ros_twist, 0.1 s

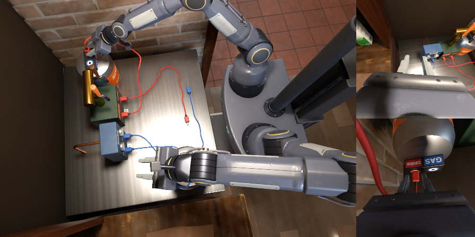R 718 -332 251, 76 -9 -64, 10 99 -2, 34. L 521 213 408, 75 -16 -64, -21 -98 0, 34. Base. Camera 420 304 1142, -3 -30 -95, -99 13 -1

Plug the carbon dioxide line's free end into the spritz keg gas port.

right_twist: {linear: {x: -0.151, y: 0.061, z: 0.097}, angular: {x: -0.25, y: 0.15, z: 0.00}}
right_gripper: {position: 0.034}
left_twist: {linear: {x: -0.004, y: -0.003, z: 0.002}, angular: {x: 0.00, y: 0.00, z: 0.00}}
left_gripper: {position: 0.034}
cmd_vel: {linear: {x: 0.000, y: 0.000}, angular: {z: 0.00}}
